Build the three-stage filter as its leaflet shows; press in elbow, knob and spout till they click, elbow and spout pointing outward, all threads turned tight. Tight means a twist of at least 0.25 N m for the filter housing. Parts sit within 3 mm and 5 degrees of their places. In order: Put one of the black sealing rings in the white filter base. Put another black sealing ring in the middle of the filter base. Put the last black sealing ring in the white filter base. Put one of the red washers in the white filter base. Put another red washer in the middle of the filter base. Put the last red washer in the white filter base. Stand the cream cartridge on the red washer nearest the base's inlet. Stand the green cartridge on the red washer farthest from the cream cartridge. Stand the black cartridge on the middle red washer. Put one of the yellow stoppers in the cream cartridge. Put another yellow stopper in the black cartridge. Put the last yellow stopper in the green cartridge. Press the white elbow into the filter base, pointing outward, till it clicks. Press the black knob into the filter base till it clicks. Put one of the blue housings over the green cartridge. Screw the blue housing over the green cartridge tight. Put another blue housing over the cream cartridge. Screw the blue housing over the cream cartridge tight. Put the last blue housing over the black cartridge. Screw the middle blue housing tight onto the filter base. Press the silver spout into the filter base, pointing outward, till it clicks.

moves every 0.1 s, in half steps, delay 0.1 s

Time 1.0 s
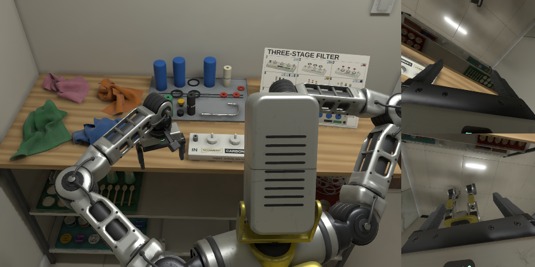C544 R555693428500600500595500531110e626651428 L478713442500600500405500469110e434673386

hold
E508500
E530501
E561503
E594504
E622505
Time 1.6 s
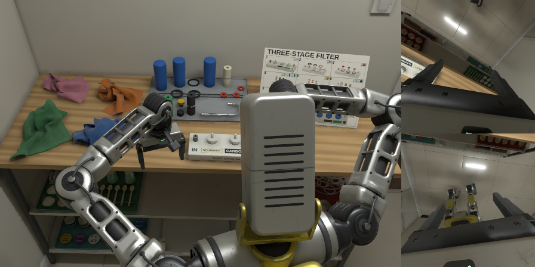C544 R555693428500600500595500531110e626651428 L478713442500600500405500469110e434673386

E642506
E651507
E649507
E636506
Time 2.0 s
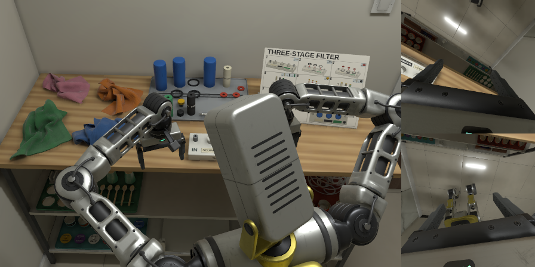C544 R555693428500600500595500531110e626651428 L478713442500600500405500469110e434673386

E613505
E581503
E546502
hold
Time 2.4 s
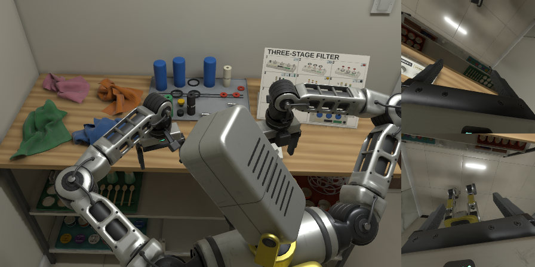C544 R555693428500600500595500531110e626651428 L478713442500600500405500469110e434673386

hold
hold
hold
hold
hold
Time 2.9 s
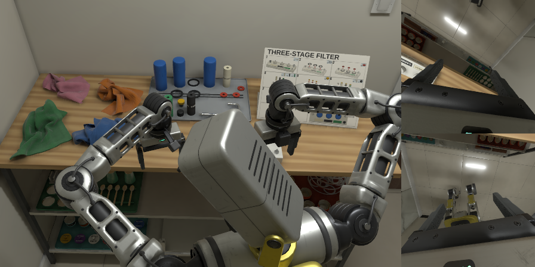C544 R555693428500600500595500531110e626651428 L478713442500600500405500469110e434673386

B501500501
B505500506
B511500514
B519500524
B526501533
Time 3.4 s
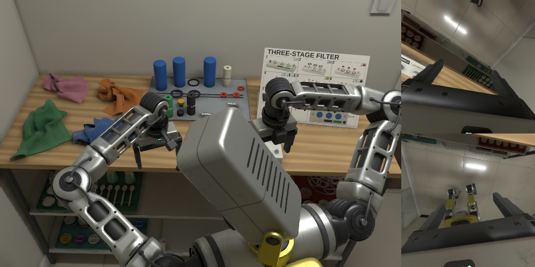C544 R550693432500600500594500535110e621651435 L473713443500600500406500465110e431673386

L498502501 B533501542
R496500501 B539502550
B545502557
L496500501 B549503563
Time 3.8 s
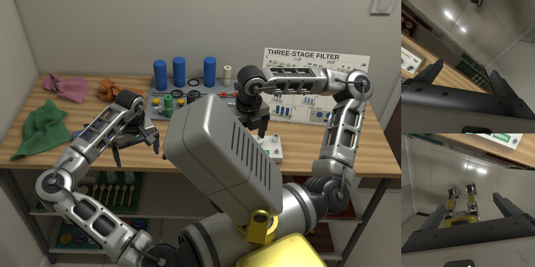C544 R531693447500600500588500548110e601651460 L453713447500600500412500452110e420673384

B554504569
B557504573
B560504577
B562504580
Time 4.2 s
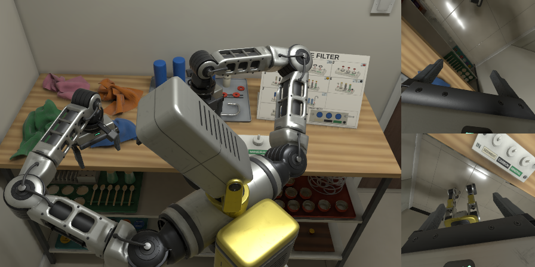C544 R499693464500600500575500566110e564651492 L422713446500600500425500434110e404673378

B564505582
B564505582
B564505581
L501500498 B562505580
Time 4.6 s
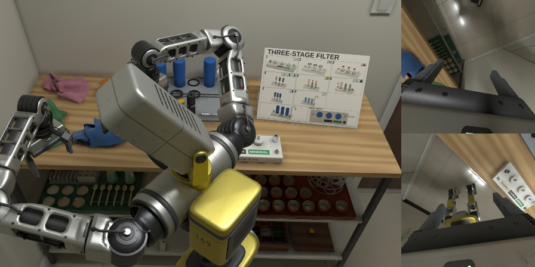C544 R459693474500600500557500582110e515651517 L388713438500600500443500418110e388673367

B560505578
B557504574
B554503569
B549503563
